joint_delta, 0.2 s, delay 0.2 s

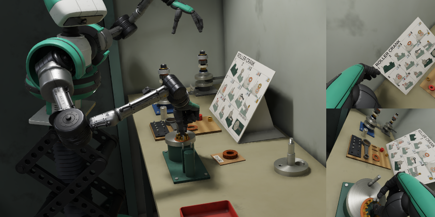R joints 42 56 -29 104 93 -78 -46, 475 -213 115, 0 3 -100, 24 97 3, 5, tips 15 32 124, 16 62 126, 7 43 70, -10 41 63, -22 40 56. L joints 105 71 -60 112 82 -94 38, 480 294 384, 0 -1 -100, -100 1 0, 96, tips 15 12 123, 21 -106 124, 4 -106 125, -13 -107 122, -28 -104 102. Torso joints 228. Base. Camera 581 -1564 660, -12 94 -32, 99 10 -8

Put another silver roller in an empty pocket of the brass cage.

R531502509523510473544501t500500500i500499500m499501503r500499503l500500502 L500501500500500500500500 B500500500
